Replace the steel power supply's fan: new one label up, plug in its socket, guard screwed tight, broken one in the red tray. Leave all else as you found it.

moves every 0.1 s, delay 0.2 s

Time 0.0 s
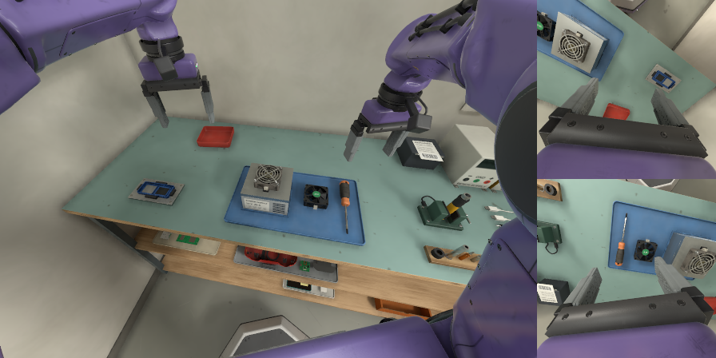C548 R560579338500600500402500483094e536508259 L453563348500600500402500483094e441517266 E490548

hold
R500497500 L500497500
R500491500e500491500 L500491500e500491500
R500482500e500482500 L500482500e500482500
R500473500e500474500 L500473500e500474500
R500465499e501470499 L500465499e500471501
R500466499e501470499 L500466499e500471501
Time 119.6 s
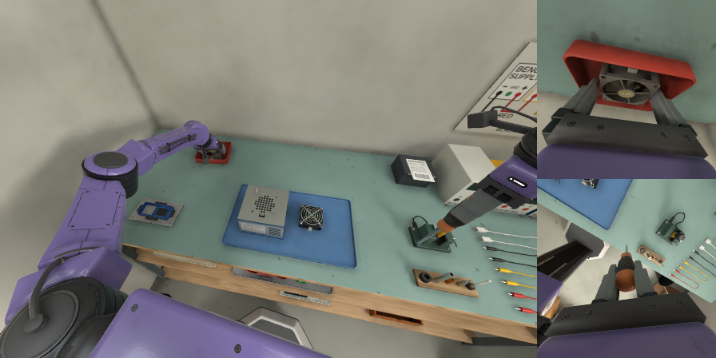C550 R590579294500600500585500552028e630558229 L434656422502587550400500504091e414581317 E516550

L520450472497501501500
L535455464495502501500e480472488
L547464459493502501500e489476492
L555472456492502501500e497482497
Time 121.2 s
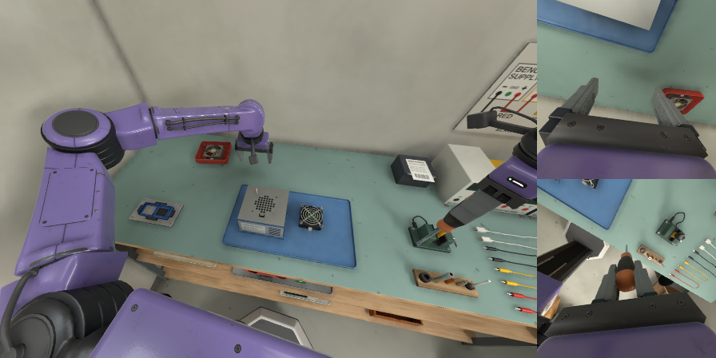C550 R590579294500600500585500553028e630558229 L492625373502597524401499512094e421555318 E516550

L560500448491502501500e545493506
L560500448491502501500e546494504
L560500448491502501500e548495502
L560501448491502501500e550497500
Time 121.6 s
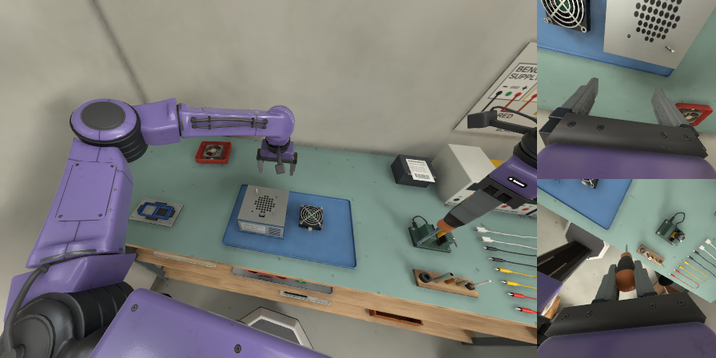C550 R590579294500600500585500552028e630558229 L511625358501599514401499514094e434553319 E516550

L559503449491503500500e551500498
L555513452492503500500e549507498
L549526458493502500500e546515498
L535545470495501500500e536526501
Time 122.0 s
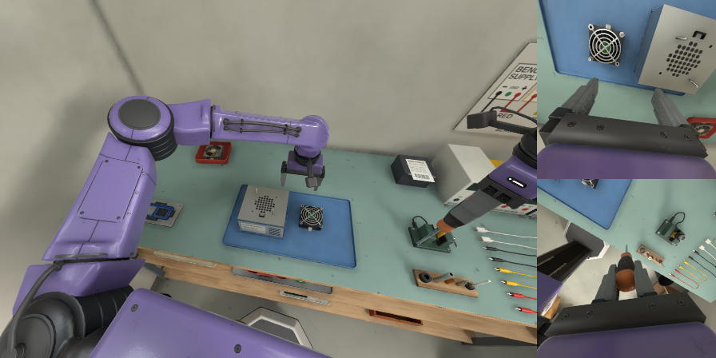C550 R590579294500600500585500553028e630558229 L529626342500600505401499516094e450552319 E516550

L521558482e526533503
L509560492
L502551498
L500534499
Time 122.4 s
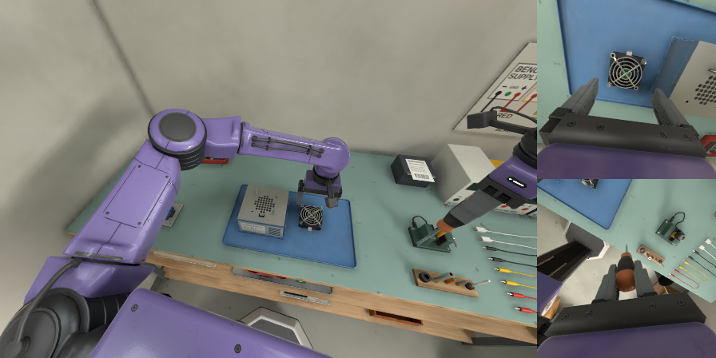C550 R590579294500600500585500553028e630558229 L538640335499600500401499517094e459561320 E516550

L499518500
hold
hold
hold
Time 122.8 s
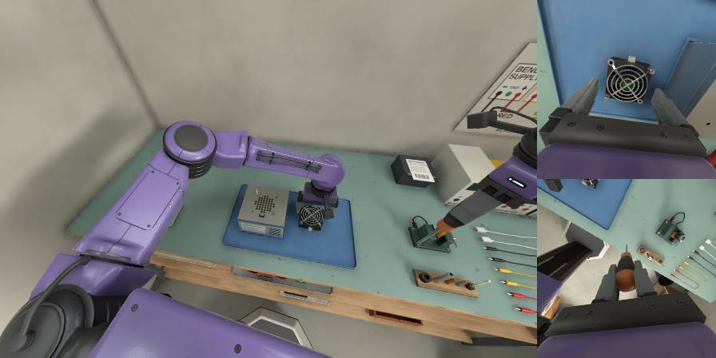C550 R590579294500600500585500553028e630558229 L538649334500600501401499517094e461565320 E516550

hold
L499510500499501500500
L499519499
L499527498
L499527498e502518501
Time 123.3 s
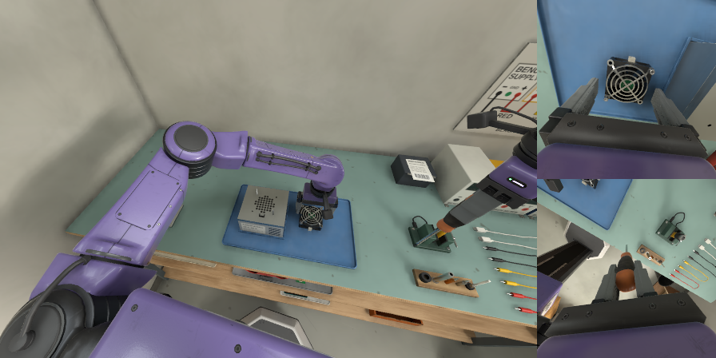C550 R590579294500600500585500552028e630558229 L538650334500600500402500517094e461566320 E516550

L499522498e501516501
L499515499e500512501
Le500504500
hold
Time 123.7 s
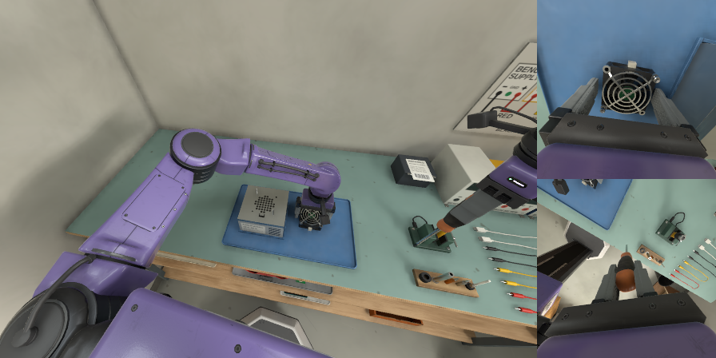C550 R590579294500600500585500553028e630558229 L538658334499600500402500518094e462570320 E516550

hold
L500501500500500500460
L500500500500500500460
L500500500500500500460
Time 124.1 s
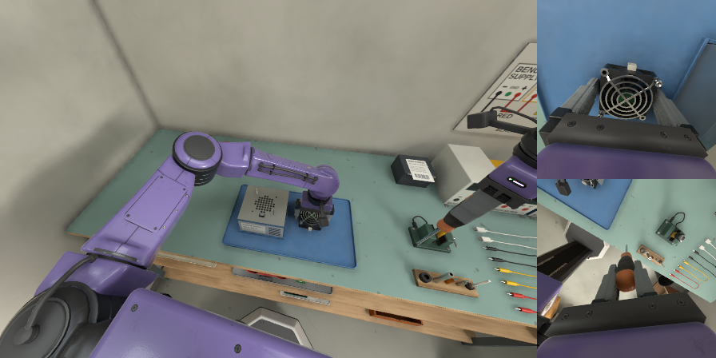C550 R590579294500600500585500553028e630558229 L538659334500600500402500518094e462571320 E516550

L500500500500500499490
L500500500500500500490
L500500500500500500490
hold
hold
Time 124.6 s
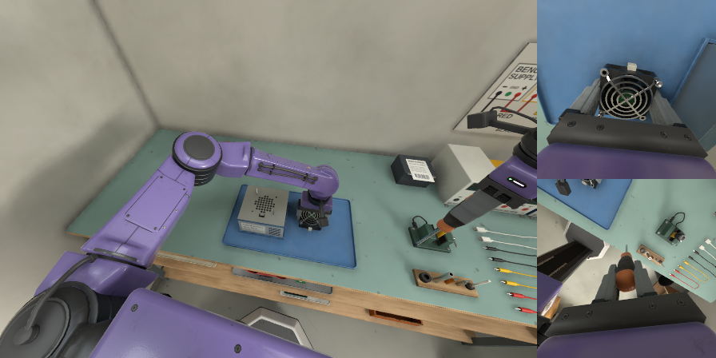C550 R590579294500600500585500552028e630558229 L538659334500600500402500518080e462571320 E516550

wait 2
L500487500
L500473500
L500455500e491476500
L499442500e489471499
L497434499
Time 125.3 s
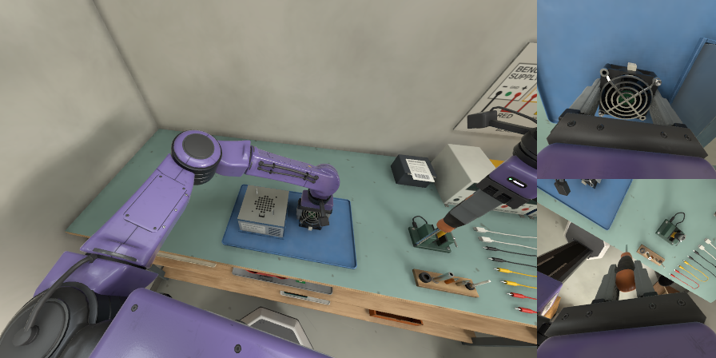C550 R590579294500600500585501552028e630558229 L538655334500600500402500518080e461567320 E516550

L493432500
L480438501
L465449502e460470498
L448466503e447480500
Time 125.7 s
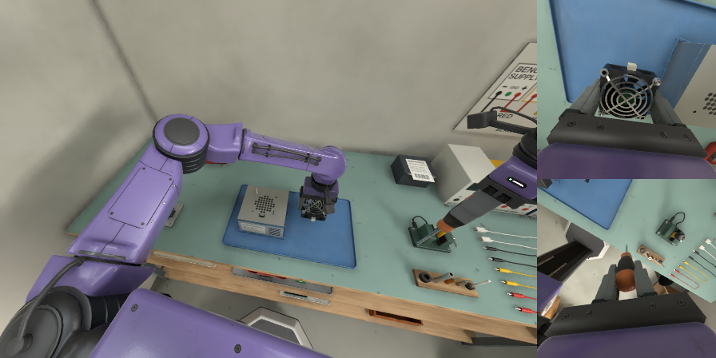C550 R590579294500600500585500552028e630558229 L537636334500600500402500518080e456556319 E516550

L437481504e438489500
L431492504e434494497
L430497505e434498494
L433499504
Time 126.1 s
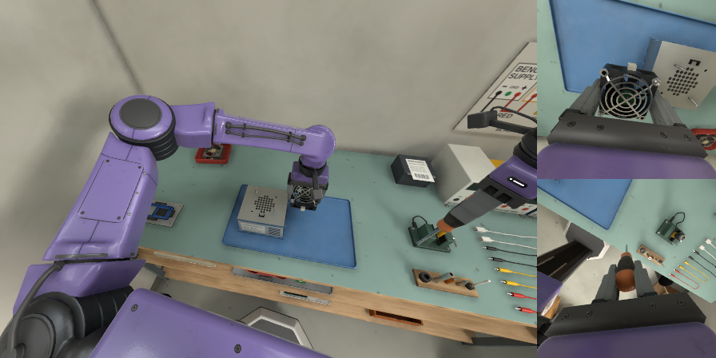C550 R590579294500600500585501553028e630558229 L522626335500600500402500518080e439551319 E516550

L439501503
L453507502
L468512501
L483512501
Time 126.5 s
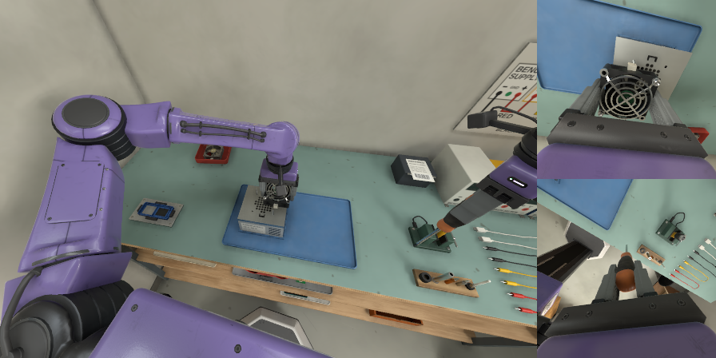C550 R590579294500600500585501552028e630558229 L503625336500600500402500518080e421551316 E516550

hold
hold
L499501500
hold
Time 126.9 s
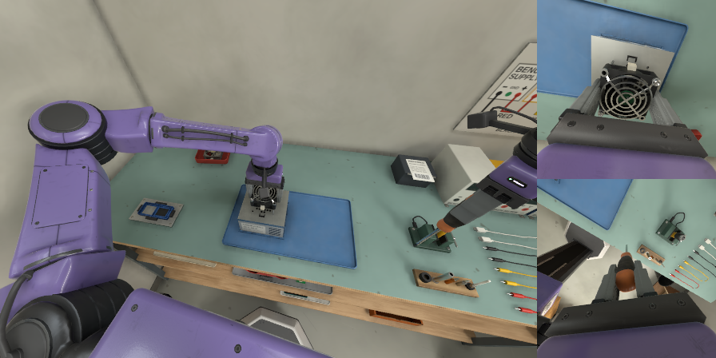C550 R590579294500600500585500552028e630558229 L497629336500600500402500518080e418552315 E516550

hold
hold
L500501500
L500502500
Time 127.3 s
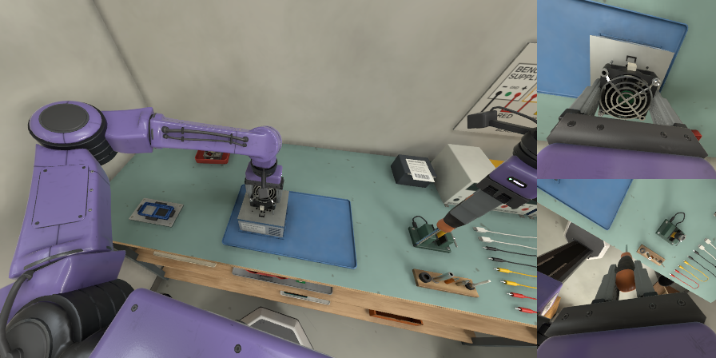C550 R590579294500600500585500553028e630558229 L496629337500600500402500518080e418552316 E516550

L499503499
L499503499
hold
L500502500
L500502500
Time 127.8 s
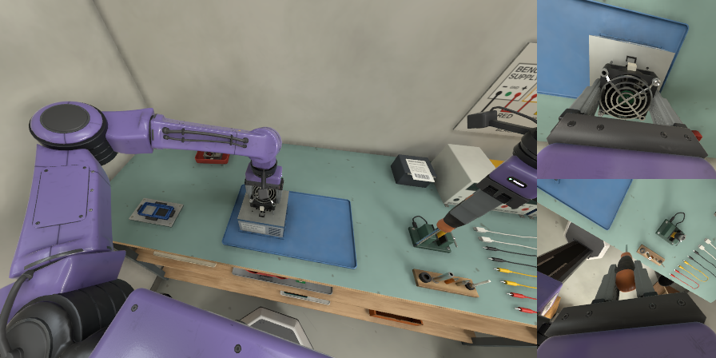C550 R590579294500600500585500553028e630558229 L496630336500600500402500518080e418553316 E516550

L500503500
Le498505501
hold
hold
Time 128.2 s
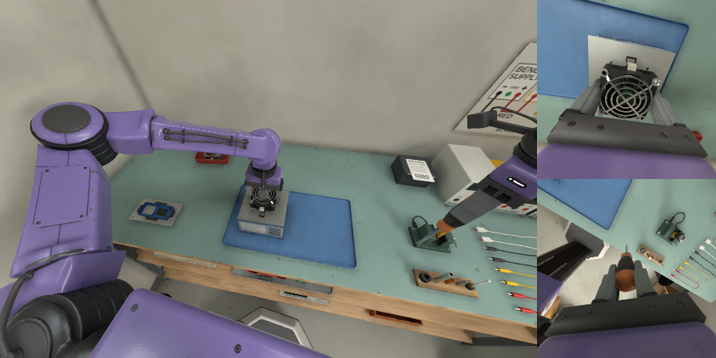C550 R590579294500600500585500553028e630558229 L496631337500600500402500518080e418553316 E516550

hold
hold
L500503500
L500506500
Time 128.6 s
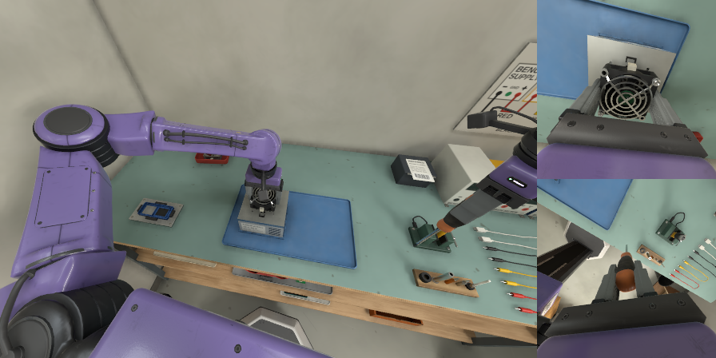C550 R590579294500600500585500552028e630558229 L496631336500600500402500518080e418554316 E516550

L500510500
L500511500
L500511500
L500511500
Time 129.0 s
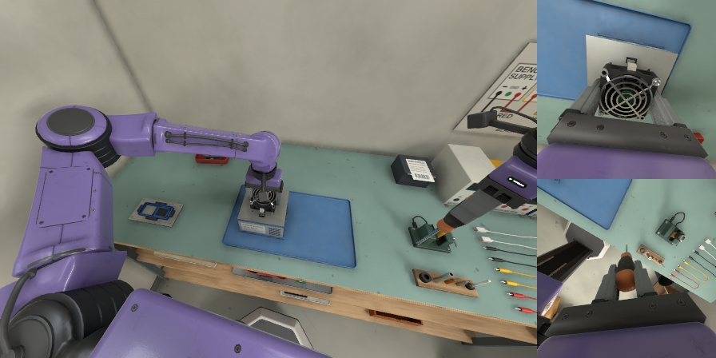C550 R590579294500600500585500552028e630558229 L496633337500600500402500518080e418555317 E516550

L500509500
L500508500
L500507500
L500507500
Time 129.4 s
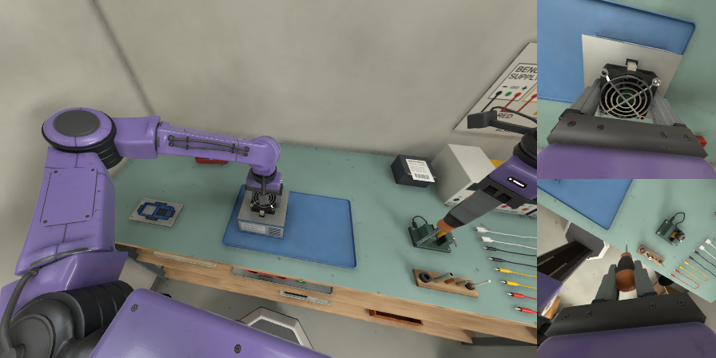C550 R590579294500600500585500553028e630558229 L496636337500600500402500518080e419556317 E516550

hold
hold
hold
hold
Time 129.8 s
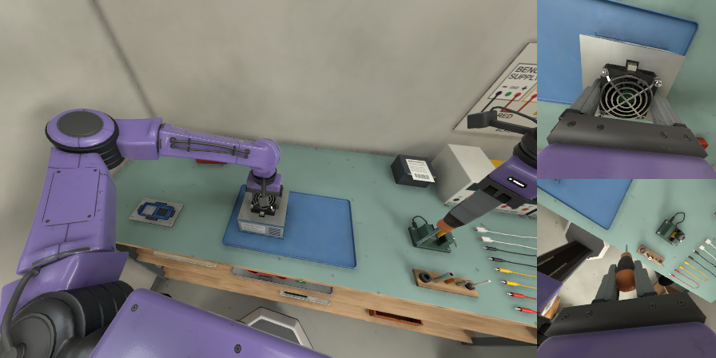C550 R590579294500600500585500553028e630558229 L496638337500600500402500518080e419557318 E516550

L500502500500500500514
hold
hold
hold
L499492499
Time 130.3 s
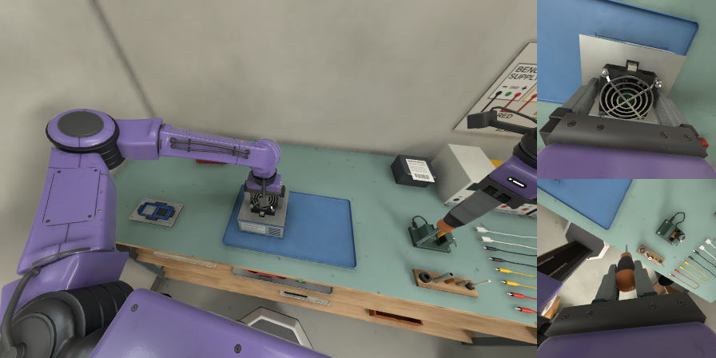C550 R590579294500600500585500553028e630558229 L496638337500600500402500518094e419557317 E516550

L499477499e495492496
R493500503500498500500 L493462501501503499500e486487491
R480500507500495500500 L482451503502507498500e473487485
R464500512500491500500 L464453506503512498500e458491478
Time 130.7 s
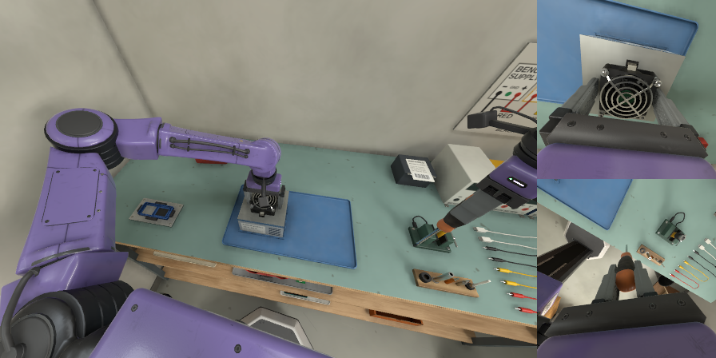C550 R590579294500600500585500553028e630558229 L496635336500600500402500518094e418555316 E516550

R448500517500487500500 L446463509504518497500e443502470
R437501521500485500500 L433473511505522497500e434515463
R432502523500483501500 L426481512506525496500
R430502524501483501500 L424484512507526497500
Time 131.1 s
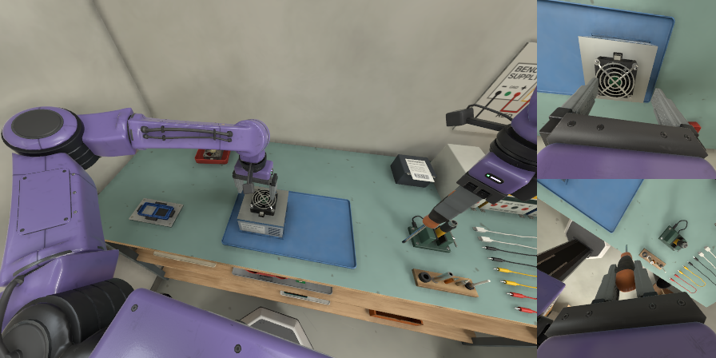C550 R579579298500600499580500560028e626556239 L486622338503600503405502531094e403554309 E516550

R430502523501483501500 L424484511507526497500
R429501523501482501500 L425484511507526497500
R429501523501482501500e457497555 L425484511507526497500
R429502524501482501500e453500553 L430486511506524497462
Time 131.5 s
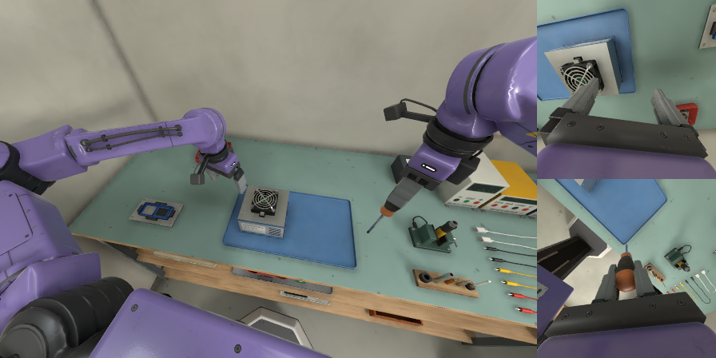C550 R559580305500600499568501573028e618553256 L463616342509599509416502555094e384563293 E516550

R429502524500482501500e449502550 L439489509505520498500
R430502524500482501500e445502546 L456492506504515499500
R430502523500482501500e442503542 L474495504
R430502523501483501500e439503537
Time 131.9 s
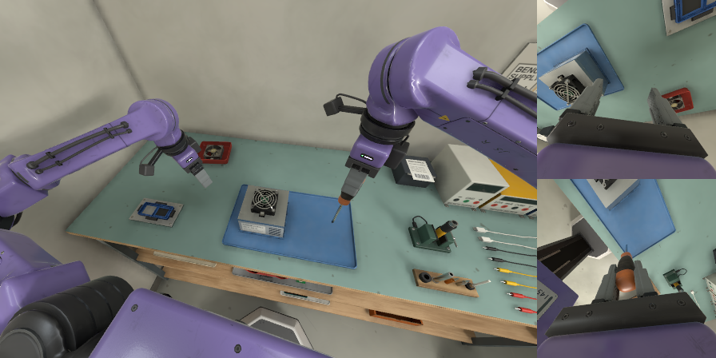C550 R538580312500600499553501585028e603552271 L443612345515598512432501574055e375572279 E516550

R430502523501483501500e436505533
R430502524501483501500e433507528 L498500500
R430502524501482501500e430508523
R430503523501482501500e426509518
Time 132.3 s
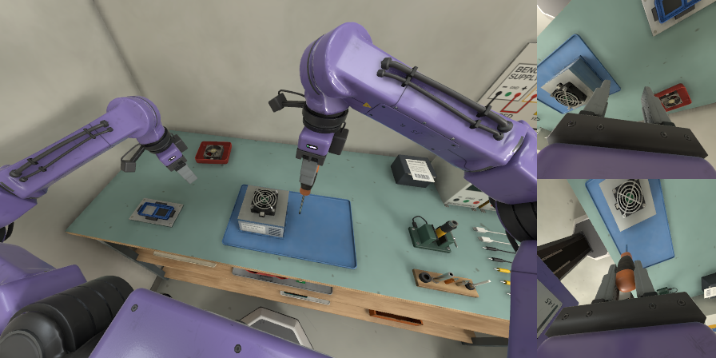C550 R516581319499600499537501593028e583553282 L438611346516598513436500577056e374573277 E516550

R431504523501482501500e424509512
R440509519501485501500e433512507
R456517514501489500500e452518504
R474520509e474517502
